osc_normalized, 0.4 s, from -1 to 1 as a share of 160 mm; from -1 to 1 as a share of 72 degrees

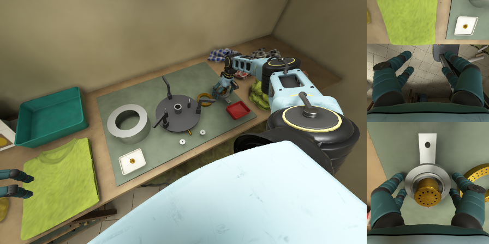R 464 -575 35, 0 0 -100, 11 99 0, 93, tips 19 -54 131, 19 54 131, -19 54 131, -19 -54 131. L 346 293 313, 0 -2 -100, -11 -99 2, 62, tips 19 39 131, 19 -39 131, -19 -39 131, -19 39 131. Base. Head -34 59. Camera 109 -38 663, 43 -29 -86, -56 -83 0

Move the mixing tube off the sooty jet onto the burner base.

[0.000, 0.004, 0.053, 0.000, 0.000, 0.000, -0.65, 0.000, 0.000, 0.000, 0.000, 0.000, 0.000, 0.000, 0.000, 0.000, 0.000, 0.000, 0.000, 0.000, 0.000, 0.000, 0.000, 0.000, 0.000, -0.11, 0.000, 0.000, 0.000, 0.000, 0.000, 0.000, 0.000, 0.000, 0.000, 0.000, 0.000, 0.000, 0.000, 0.000, 0.000, 0.000, 0.000]
